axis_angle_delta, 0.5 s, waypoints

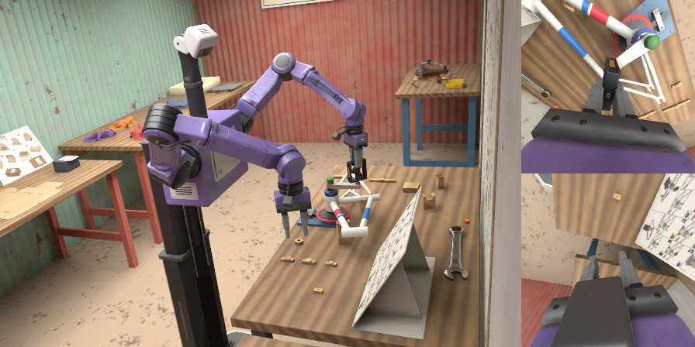R 472 -280 282, 0 0 -100, 90 43 0, 39. L 506 332 252, 0 0 -100, -69 73 0, 21. Base. Camera 932 -1422 933, -40 84 -35, 91 38 -13

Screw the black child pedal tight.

right position: -0.2 -0.1 0.0; rotation: 0.54 0.80 0.25 0.1
left position: -0.2 0.0 0.0; rotation: 0.00 0.00 -1.00 71.7; gripper: 0.0
base: 0.0 0.0 0.0
